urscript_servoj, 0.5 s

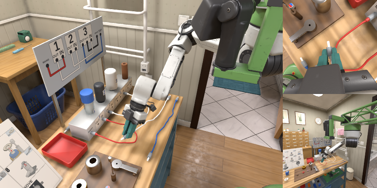R joints 51 88 -127 130 48 -40 31, 745 114 75, 19 41 -89, 91 -42 0, 14. Torso joints 453. Base. Camera 466 644 712, 30 -75 -58, -93 -37 0
servoj([0.8866, 1.5358, -2.2109, 2.2710, 0.8387, -0.6918, 0.5364])
rq_move(218)
set_torso([0.453])
set_base([0.000, 0.000, 0.0000])

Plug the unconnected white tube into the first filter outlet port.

servoj([0.9021, 1.3331, -2.0909, 2.1736, 0.6573, -1.0195, 1.0107])
rq_move(254)
set_torso([0.455])
